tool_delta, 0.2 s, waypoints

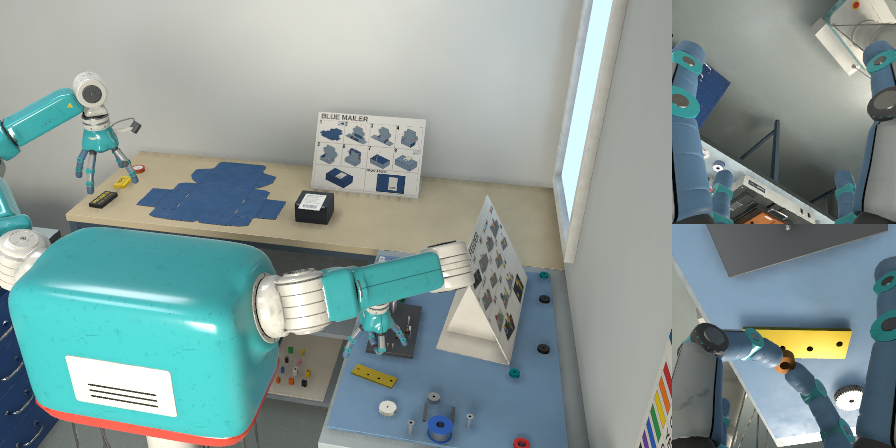R 96 1102 1309, -1 100 -1, 30 -1 -96, 9, tips 0 -11 110, 79 0 121, 0 11 111, -76 0 121. L -550 689 1449, 0 100 0, 98 0 -22, 126, tips 0 73 123, 73 0 123, 0 -73 123, -73 0 123. Base. Camera 1175, 0 49 87, 100 0 0

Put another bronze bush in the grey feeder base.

R517476492500501483491t500506496i500500500m500490494r500500500 L500500500 B500500500
